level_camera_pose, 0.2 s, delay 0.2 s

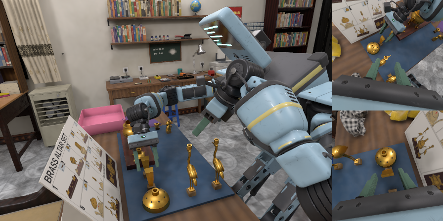R -90 437 608, 17 81 -57, -96 0 -29, 58. L 90 267 554, -50 82 26, 47 0 88, 40. Base. Camera 533, -2 34 94, 100 5 0
R477609402517581443404500471058 L523567388450582526547500588040 B500500500

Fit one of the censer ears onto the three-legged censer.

R478611402517581443404500471018 L522567388
